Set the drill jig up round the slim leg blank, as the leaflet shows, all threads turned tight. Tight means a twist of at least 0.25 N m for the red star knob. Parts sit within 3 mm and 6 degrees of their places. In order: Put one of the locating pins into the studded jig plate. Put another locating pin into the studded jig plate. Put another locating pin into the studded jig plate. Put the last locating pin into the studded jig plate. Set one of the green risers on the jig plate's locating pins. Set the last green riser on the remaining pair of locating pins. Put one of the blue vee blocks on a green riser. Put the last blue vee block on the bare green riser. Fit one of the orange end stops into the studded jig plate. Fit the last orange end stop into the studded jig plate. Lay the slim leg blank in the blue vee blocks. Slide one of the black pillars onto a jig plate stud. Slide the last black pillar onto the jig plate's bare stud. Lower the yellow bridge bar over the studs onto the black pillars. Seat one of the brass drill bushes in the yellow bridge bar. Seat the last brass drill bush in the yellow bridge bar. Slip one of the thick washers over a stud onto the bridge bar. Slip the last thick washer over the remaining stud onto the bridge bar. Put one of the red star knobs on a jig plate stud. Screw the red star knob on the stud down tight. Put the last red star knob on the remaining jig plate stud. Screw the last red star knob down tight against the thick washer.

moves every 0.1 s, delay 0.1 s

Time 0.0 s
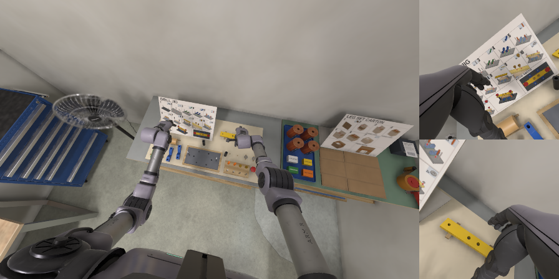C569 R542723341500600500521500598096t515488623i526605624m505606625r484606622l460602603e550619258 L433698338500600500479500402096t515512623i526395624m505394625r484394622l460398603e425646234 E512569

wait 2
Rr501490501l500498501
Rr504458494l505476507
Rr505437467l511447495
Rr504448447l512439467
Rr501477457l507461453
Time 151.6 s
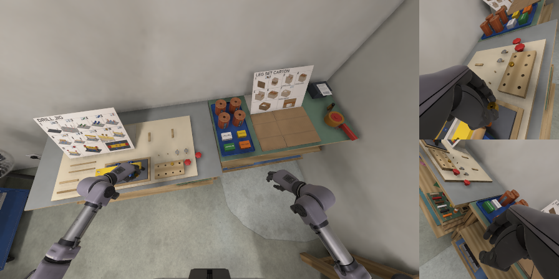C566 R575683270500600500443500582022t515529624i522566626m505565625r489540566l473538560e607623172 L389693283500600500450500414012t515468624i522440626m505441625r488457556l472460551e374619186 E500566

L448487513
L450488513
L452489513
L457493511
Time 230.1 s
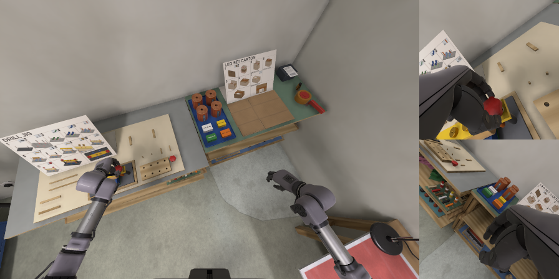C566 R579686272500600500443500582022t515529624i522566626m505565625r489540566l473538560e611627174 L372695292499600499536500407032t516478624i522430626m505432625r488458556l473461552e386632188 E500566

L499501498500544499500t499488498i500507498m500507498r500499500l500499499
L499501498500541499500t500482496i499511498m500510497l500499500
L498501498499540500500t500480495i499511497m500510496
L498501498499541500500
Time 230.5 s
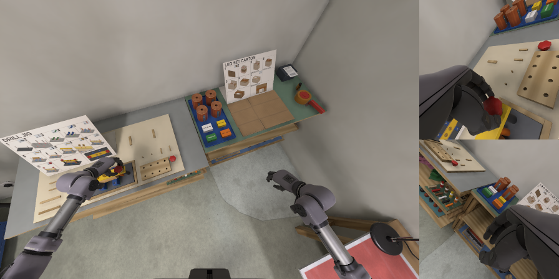C566 R579686272500600500443500582022t515529624i522566626m505565625r489540566l473538560e610627174 L372695291499600500470500405031t516478624i523430625m505432625r488457556l472460551e373618193 E500566

L498501498499545500500t500482496m500510497
L498500498499552499500
L498500498499555499500
L498500499499557499500
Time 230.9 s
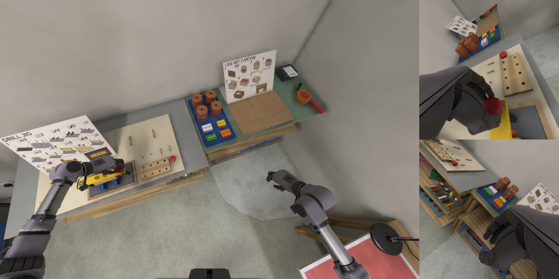C566 R579686272500600500443500582022t515529624i522566626m505565625r489540566l473538560e610627174 L372695291499600500419499442031t516476624i523430625m505431625r488457556l472460551e374620206 E500566

L498500499499557500500t499484496
L498500499499555501500t500485496
L499500499498543501500t500486497i499510498m500510497
L499500500498525500500t500487497i499509498m500509497
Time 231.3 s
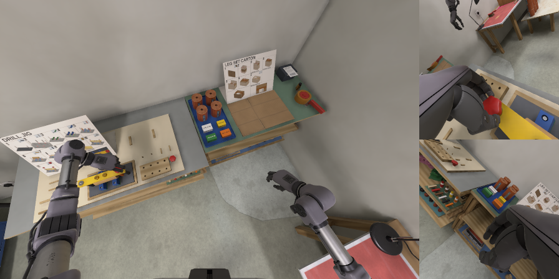C566 R579686272500600500443500582022t515529624i522566626m505565625r489540566l473538560e610627174 L371695291500600502402500520031t515476624i523430625m505431625r488457556l472460551e386628231 E500566

L499500500498512500500t500494499i500504499m500504499
L499500500499504501500t500499500i500499500m500499500
Lt501500500
Li500499500m500499500
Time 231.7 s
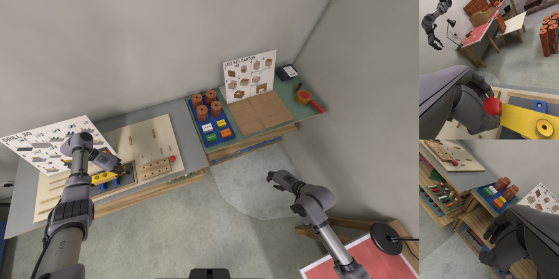C566 R579686272500600500443500582022t515529624i522566626m505565625r489540566l473538560e610627174 L371695291500600500409500542033t514478624i523429625m505430626r488457556l472460551e391628239 E500566

L500500499500497500500t500501500i500499500
L500500499500492500500t500502500i500498500m500498500
L500501500500477500500t500506500i500495500m500494500r500501502l500501501
L500500501500459500500t500505500i500496500m500493500r500501505l500501504
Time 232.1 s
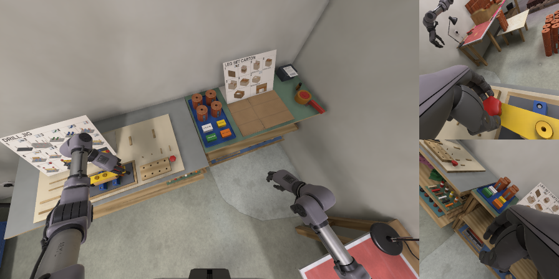C566 R579686272500600500443500582022t515529624i522566626m505565625r489540566l473538560e610627174 L371695291500600500406500533037t515479624i523427625m505428626r488457556l472460551e388628234 E500566

L500500499500448500500t500503500m500496500r500503506l501502506
L501499499501444499500r500502507l501502506
L501500501501444499500m500501500
L501500501501444499500r500500503l500500502
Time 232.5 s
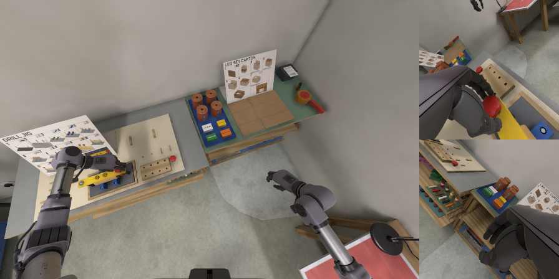C566 R579686272500600500443500582022t515529624i522566626m505565625r489540566l473538560e611627174 L371695291498600499404498471045t515483624i523423625m505422626r489460562l473462557e379625217 E500566

L501500501502448499500r500500502l500500501
L501500500502455500500l500500501
L501499501502457500500
L502499502502458500500
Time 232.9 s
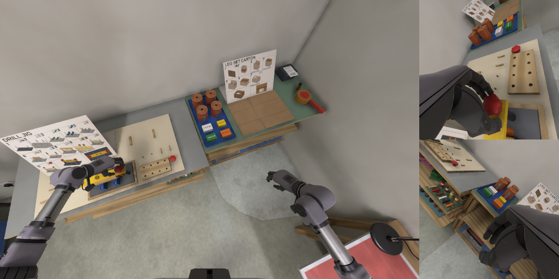C566 R578686272500600500443500582022t515529624i522566626m505565625r489540566l473538560e611627174 L371695291499600499455498411045t515483624i523423625m505423626r489460566l473462559e372617195 E500566

L502499502502458500500
L502500501501457500500
L500500501501452500500
L500500501501446501500
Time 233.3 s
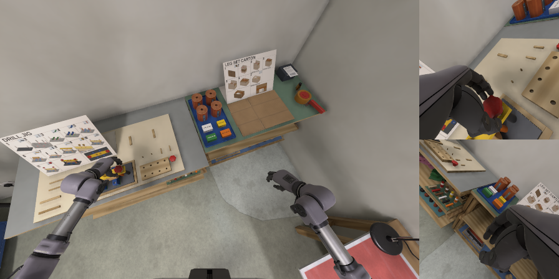C566 R578686272500600500443500582022t515529624i522566626m505565625r489540566l473538560e610627174 L371695291500600499507499400045t515483624i523423625m505423626r489460566l473462559e379624189 E500566

L500500502501444501500
L499500501500444501500
L498500501500443501500
L499500500500443501500
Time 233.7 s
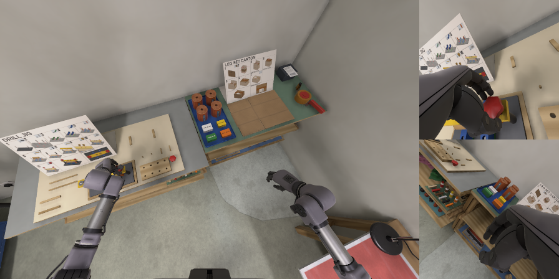C566 R579686272500600500443500582022t515529624i522566626m505565625r489540566l473538560e610627174 L371695291501600500575499434045t515483624i523423625m505423626r489460566l473462559e397641193 E500566

L500500500500444501500
L500499500499444501500
L500499500499444500500
L500499501499451500500i500503500m500504500
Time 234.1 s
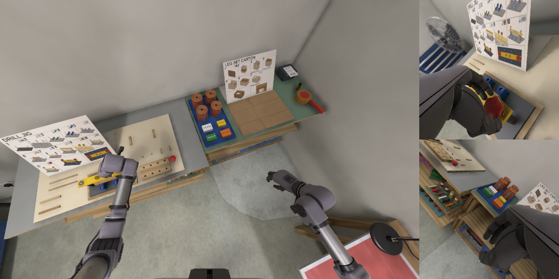C566 R579686272500600500443500582022t515529624i522566626m505565625r489540566l473538560e610627174 L371695291500600501600499510046t514484624i523423625m505423626r489460566l473462559e412649212 E500566

L500499500499466501500i500505500m500506500
L501499500499483501500
L501501499499494500500i500505500m500505500
Lt501497500i500501500m500502499
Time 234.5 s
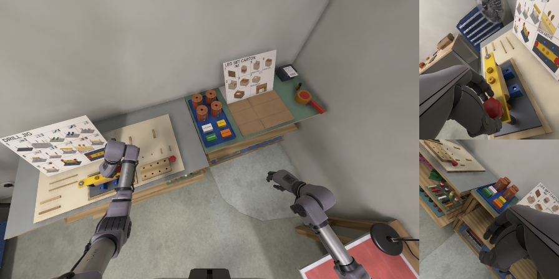C566 R579686271500600500443500582022t515529624i522566626m505565625r489540566l473538560e610627174 L371695291499600501582500557040t514483624i523428625m505429626r489460566l473462559e415647227 E500566

Lt501486498i500505499m500506498r500500498l500500499
Lt500498500i500502500m500501500r500500501l500500501
Lt500498500i500501500r500500501
L500499499500503500500t501486498i500506499m500507498r500500499l500500499
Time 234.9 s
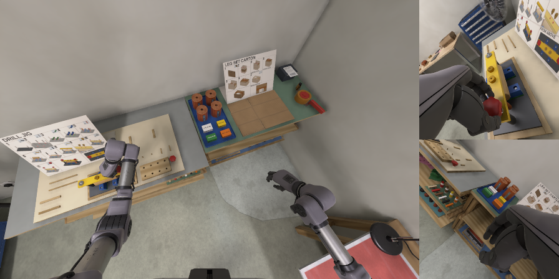C566 R579686272500600500443500582022t515529624i522566626m505565625r489540566l473538560e610627174 L371695291500600500582500557034t515480624i523430625m505431625r489460566l473462560e415647227 E500566

L500500499500507500500t502473493i499512497m500513495r500500497l500500497
L500500500500521500500t503468490i499515496m500515494
L500500500500539500500t502472491i499514496m500512495r500500497l500500497
L500500500500551500500t502474492m500513495r500500497
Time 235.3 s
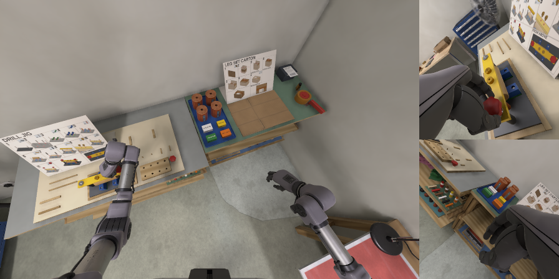C566 R579686272500600500443500582022t515529624i522566626m505565625r489540566l473538560e610627174 L371695291500600500589500545031t515478624i522431625m505433625r489460564l473462557e415648223 E500566

L500500500500555500500t501478494i499512497m500512496l500500498
L500500499500557500500t500481495i499510498m500510497r500500497l500500498
L500500499500556500500t500484496i499509498m500508497l500500498
L500500499500556500500t500486497i499507499m500507498r500499497l500499498
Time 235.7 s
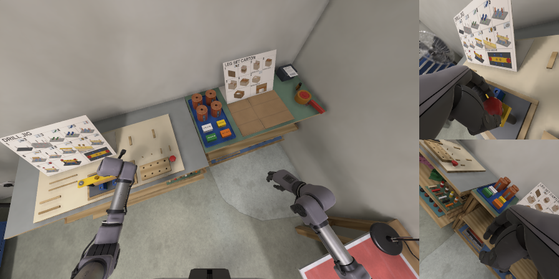C566 R579686272500600500443500582022t515529624i522566626m505565625r489540566l473538560e611627174 L371695292500600500592500461031t516478624i522431625m505433625r489460560l473462554e403645198 E500566

L500500499501556500500t499488498i500506499m500506498l500499498
L500500498501556500500t499489498r500499498l500499498
L500500498500555499500t499489498m500505499r500499498
L500501498500552499500t499490498l500499499
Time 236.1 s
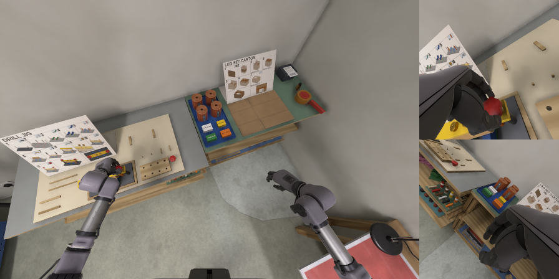C566 R579686272500600500443500582022t515529624i522566626m505565625r489540566l473538560e611627174 L372695292499600500536500407032t516478624i522431626m505432625r488459557l473461552e384629188 E500566

L499501498500546499500m500506498r500499499
L498501498500542500500r500499499l500499499
L498501498499542500500
L498501498499541500500
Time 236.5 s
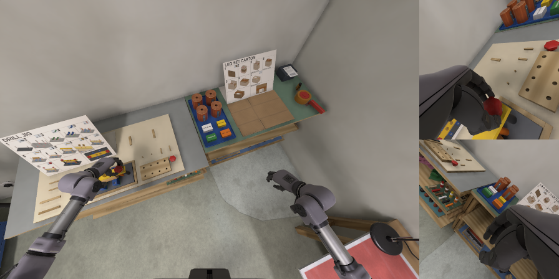C566 R579686272500600500443500582022t515529624i522566626m505565625r489540566l473538560e610627174 L372695292499600500478500403032t516478624i522431626m505432625r488458556l472460551e375620192 E500566

L498501498499543499500t498488498i499508498m500507498
L498500498499549499500t498487497
L498500498500553500500t498487497i499509498m500508497
L498501499500556500500
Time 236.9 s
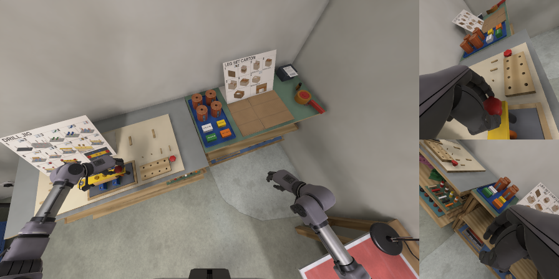C566 R579686272500600500443500582022t515529624i522566626m505565625r489540566l473538560e610627174 L372695291499600500424499435032t515477624i523430625m505432625r488457555l472460551e374620204 E500566

L497501499499557500500m500509497
L498500499498556500500t500487497
L498500500498551500500t500486497i499511498m500510497
L499500500499534501500
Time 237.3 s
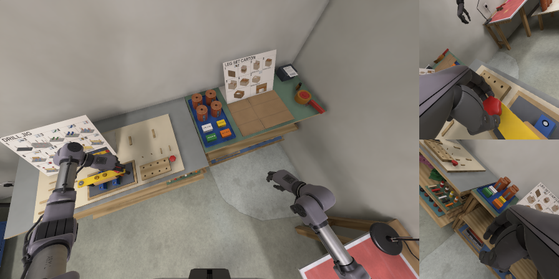C566 R579686272500600500443500582022t515529624i522566626m505565625r489540566l473538560e610627174 L372695291500600501400500510031t514477624i523430625m505431625r488457555l472460551e385627228 E500566

L499500500499519501500t500491498i500507498m500507498
L499500500t500498500i500501500m500501500
Lt501500500i500499500m500499500
Li500499500m500499500
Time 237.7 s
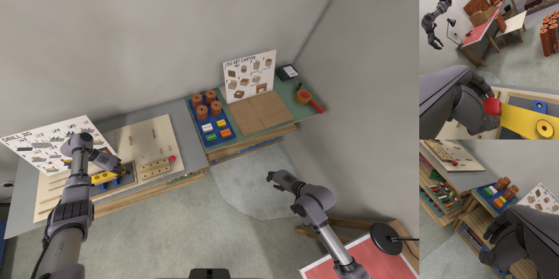C566 R579686272500600500443500582022t515529624i522566626m505565625r489540566l473538560e610627174 L371695291500600500409500542032t514478624i523430625m505431625r488457555l472460551e391628239 E500566

L499500500500499500500t500501500i500499500m500499500
L500500500500495500500i500499500m500499500
L500500500500485500500t500504500i500496500m500497500
L500501500500464501500t500505500i501494500m500493500r500501504l500501503
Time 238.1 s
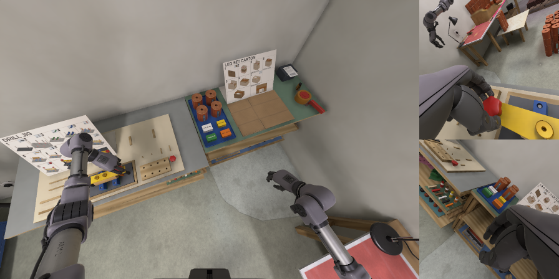C566 R579686272500600500443500582022t515529624i522566626m505565625r489540566l473538560e610627174 L371695291500600500407500537036t514479624i523428626m505429626r488457555l472460551e391628238 E500566

L500501500500447500500i500496500m500495500r500501505l501502505
L500500499501440499500t500501500r500501505l501502506
L501499501501439499500r500501506l500501505
L502499501501444499500r500501505l500500504
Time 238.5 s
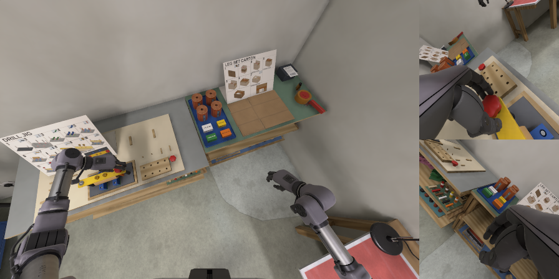C566 R578686272500600500443500582022t515529624i522566626m505565625r489540566l473538560e611627174 L371696291498600499407498464045t514483624i523423626m505423626r488459560l473462556e380625218 E500566

L501499501501447499500r500501504
L501500500502451499500r500501502
L501500501502456500500
L502499501502459500500r500500501
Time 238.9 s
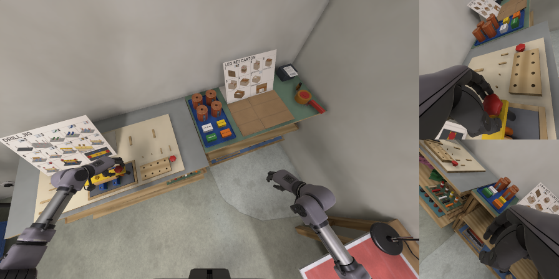C566 R578686272500600500443500582022t515529624i522566626m505565625r489540566l473538560e611627174 L371696291499600498462498407045t515483624i523423626m505423626r489460565l473462559e373618195 E500566

L502499502502458500500
L501500501502457500500
L501500502501455500500
L500500501500449501500
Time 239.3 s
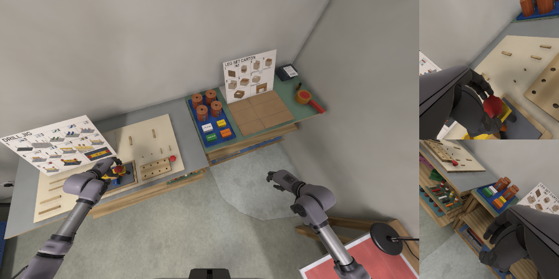C566 R579686272500600500443500582022t515529624i522566626m505565625r489540566l473538560e610627174 L371695291500600499515499401045t515483624i523423626m505423626r489460566l473462559e379624189 E500566

L499499502501443501500
L500500501501439501500
L500500501500440501500t500498500i500503500m500503500
L500499501500457501500t501495500i499506500m500506500
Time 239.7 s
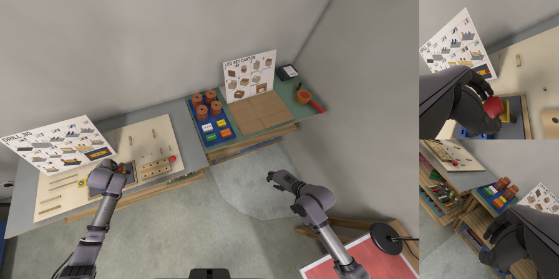C567 R578686272500600500443500582022t515529624i522566626m505565625r489540566l473538560e610627174 L371695291501600500582500443045t514483624i523423626m505423626r489460566l473462559e397641193 E500566

L500499500500478501500
L499500498499491501500t500496500i499506500m500506500
Lt500501500i499506500m500506500
L500500501i499507500m500506500
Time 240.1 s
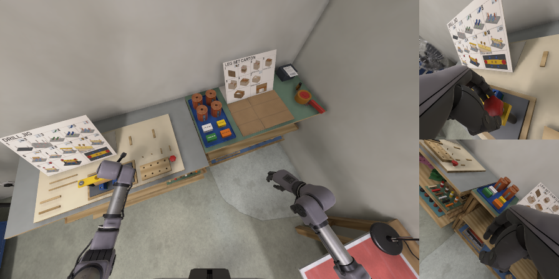C566 R579686272500600500443500582022t515529624i522566626m505565625r489540566l473538560e610627174 L371695291500600500596500471035t515479624i523430626m505430626r489460566l473462559e407647202 E500566

Lt500494499i500504499m500504498
Lt501479495i499508497m500508496r500500498l500500498
Lt503467490i499513495m500513494r500500497
Lt504465488i499516494m500516493l500500497
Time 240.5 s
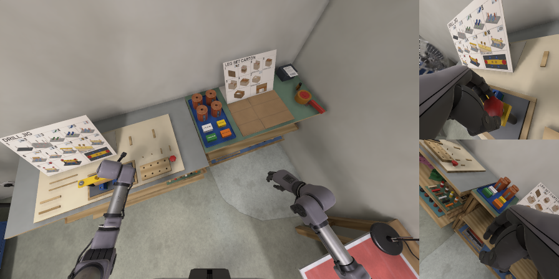C566 R579686272500600500443500582022t515529624i522566626m505565625r489540566l473538560e610627174 L371695291500600500596500471032t515478624i522432625m505431625r489460565l473462558e407647202 E500566

L500499500500504500500i499517495r500500497
L500499500500511500500r500500497l500500498
L500500501500528500500i499518495m500517494l500500498
L500500501500543500500m500517493r500500497l500500498
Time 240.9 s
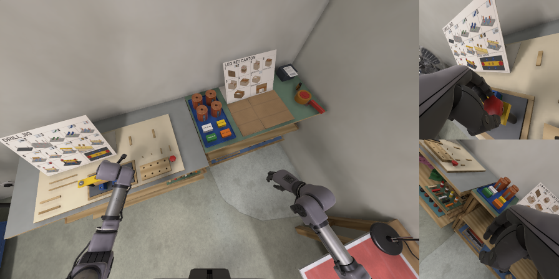C566 R579686272500600500443500582022t515529624i522566626m505565625r489540566l473538560e611627174 L371695291500600500588500453030t515477624i522433625m505431625r489460561l473462555e404645198 E500566

L500500500500551500500
L501500500500553500500r500499497l500499498
L501500499500553499500
L501500499500549499500
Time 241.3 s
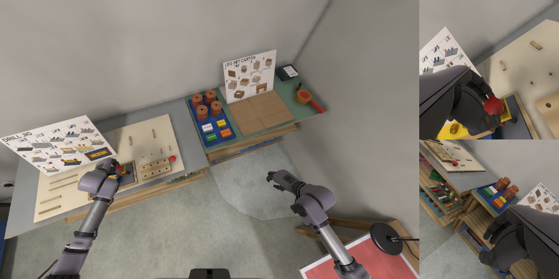C566 R578686272500600500443500582022t515529624i522566626m505565625r489540566l473538560e611627174 L371695292499600499542500409030t515477624i522432626m505432625r488459558l473462553e390635189 E500566

L500499499501536499500r500499498l500499498
L501499499501520499500
hold
hold
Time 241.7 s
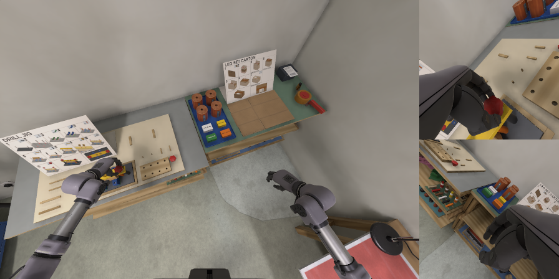C566 R578686272500600500443500582022t515529624i522566626m505565625r489540566l473538560e611627174 L371695292500600501498501400030t516477624i522432626m505432625r488458556l472461551e378623189 E500566

hold
L500501499499517500500
L500501500499534500500
L500501499499542500500t502468489r500499500l500499500
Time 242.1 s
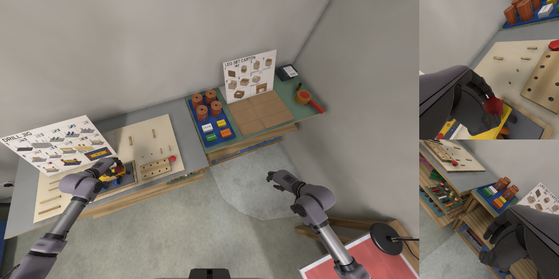C566 R578686272500600500443500582022t515529624i522566626m505565625r489540566l473538560e610627174 L371695292500600500482500402030t517477624i522432626m505432625r488458556l472460551e376621190 E500566

L501501499499541500500
L502500499500529499500
Lt498467488m500515494
hold
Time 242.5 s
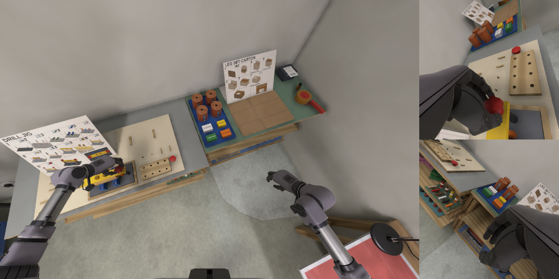C566 R578686272500600500443500582022t515529624i522566626m505565625r489540566l473538560e610627174 L371695292500600501440500420030t519477624i522432626m505433625r488457556l472460551e372618200 E500566

L501500498499501500500
hold
L501501499499503500500
L501501499499516500500
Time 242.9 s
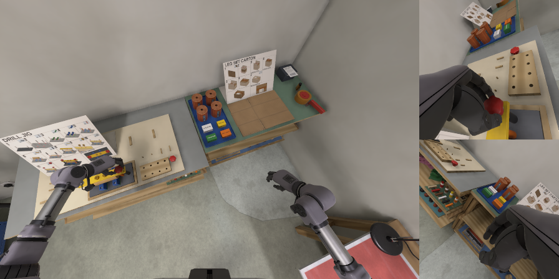C566 R578686272500600500443500582022t515529624i522566626m505565625r489540566l473538560e610627174 L371695292500600500439500421030t518477624i522432626m505433625r488457556l472460551e373618200 E500566

L501501500499532500500
L501501499500541500500t497467488i499519493
L502501499500542500500
L502500498499529500500
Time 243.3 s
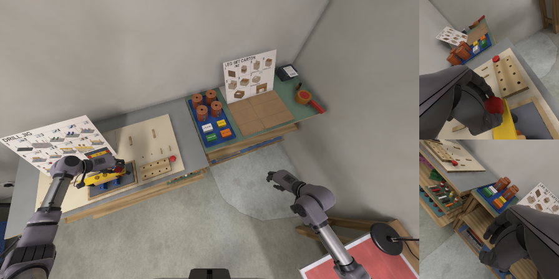C566 R578686272500600500443500582022t515529624i522566626m505565625r489540566l473538560e610627174 L372695292500600501411500454030t519477624i522431626m505433625r488457556l472460551e376622209 E500566

L501500498499513500500
Lt493467488m500512495
L501500498
L501500498500504500500
